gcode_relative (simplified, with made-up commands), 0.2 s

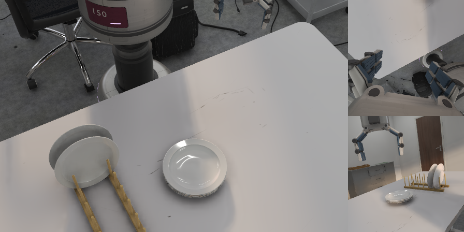R 194 455 304, 0 0 -100, 0 -100 0, 120. Camera 1203 591 1227, -55 -19 -81, -31 95 -2

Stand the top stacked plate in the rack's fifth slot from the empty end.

G91 G1 X0.1 Y0.3 Z-20.9
